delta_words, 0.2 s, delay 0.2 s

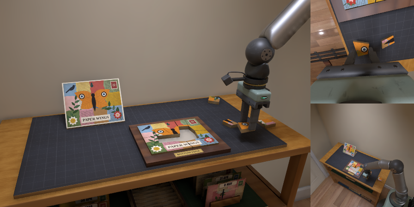R 297 378 731, 1 100 0, -20 0 98, 39. Base. Camera 449, 1 40 92, 100 -1 0

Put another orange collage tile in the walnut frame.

R left 104 away 13 ccw 3 close 3
